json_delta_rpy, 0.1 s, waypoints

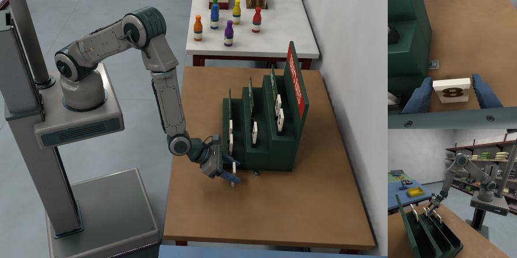R 460 -463 50, 75 -32 -58, -40 -92 -1, 60. Base. Camera 38 -1204 1017, 26 69 -68, 94 -35 0

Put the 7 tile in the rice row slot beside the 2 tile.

{"arm": {"position": {"x": -18.8, "y": 6.9, "z": 30.0}, "rotation": {"roll": -0.5, "pitch": -0.5, "yaw": 0.0}}, "base": {"forward": -0.8, "left": 0.0, "turn_left": 0.0}}
